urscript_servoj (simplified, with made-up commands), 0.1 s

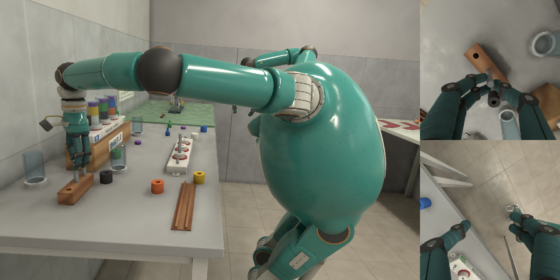R joints 80 127 -63 132 -69 76 37, 300 -419 153, 0 0 -100, -99 16 0, 68, tips 0 -43 146, 12 42 147, -12 41 147. L joints 103 70 -86 67 -78 82 -5, 597 382 92, 0 0 -100, 92 -40 0, 4, tips 0 12 146, 12 -12 146, -12 -6 146. Torso joints 433. Base. Camera 43 936 386, 29 -92 -28, -95 -32 7
right: servoj([1.3978, 2.2113, -1.1046, 2.3057, -1.2025, 1.3227, 0.6434])
right: rq_move(118)
right: set_thumb([0.000, -0.043, 0.146])
right: set_index([0.012, 0.042, 0.147])
right: set_middle([-0.012, 0.041, 0.147])
left: servoj([1.7926, 1.2198, -1.5061, 1.1716, -1.3571, 1.4348, -0.0850])
left: rq_move(247)
left: set_thumb([0.000, 0.012, 0.146])
left: set_index([0.012, -0.012, 0.146])
left: set_middle([-0.012, -0.006, 0.146])
set_torso([0.433])
set_base([0.000, 0.000, 0.0000])

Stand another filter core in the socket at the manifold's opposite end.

right: set_middle([-0.012, 0.042, 0.147])
left: servoj([1.8051, 1.2243, -1.5025, 1.1722, -1.3551, 1.4501, -0.0851])
left: rq_move(255)
left: set_thumb([0.000, -0.010, 0.135])
left: set_index([0.012, 0.006, 0.139])
left: set_middle([-0.012, 0.007, 0.140])
set_base([0.000, 0.000, 0.0003])
